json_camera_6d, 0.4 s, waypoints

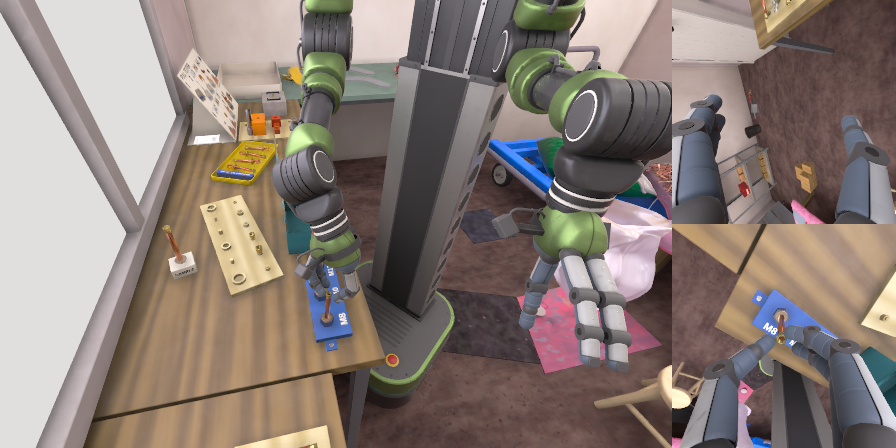R -12 125 596, -10 75 66, -80 -45 39, 14, tips 0 -19 147, 12 9 144, -12 16 146. L 256 124 364, -14 99 -7, 12 8 99, 126, tips 0 75 145, 12 -74 147, -12 -74 147. Base. Camera 601, 1 -76 -65
{"right": {"position": [-0.012, 0.125, 0.596], "rotation": [-0.590, 0.491, -0.641, -0.802, -0.451, 0.393], "gripper": 0.014, "thumb": [0.000, -0.019, 0.147], "index": [0.012, 0.009, 0.144], "middle": [-0.012, 0.016, 0.146]}, "left": {"position": [0.256, 0.124, 0.364], "rotation": [-0.982, -0.134, 0.134, 0.123, 0.084, 0.989], "gripper": 0.126, "thumb": [0.000, 0.075, 0.145], "index": [0.012, -0.074, 0.147], "middle": [-0.012, -0.074, 0.147]}, "base": [0.000, 0.000, 0.000]}

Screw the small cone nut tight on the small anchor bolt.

{"right": {"position": [-0.007, 0.125, 0.596], "rotation": [-0.591, 0.493, -0.639, -0.803, -0.442, 0.401], "gripper": 0.014, "thumb": [0.000, -0.019, 0.147], "index": [0.012, 0.009, 0.144], "middle": [-0.012, 0.015, 0.146]}, "left": {"position": [0.256, 0.124, 0.364], "rotation": [-0.982, -0.134, 0.134, 0.124, 0.084, 0.989], "gripper": 0.126, "thumb": [0.000, 0.075, 0.145], "index": [0.012, -0.074, 0.147], "middle": [-0.012, -0.074, 0.147]}, "base": [0.000, 0.000, 0.000]}
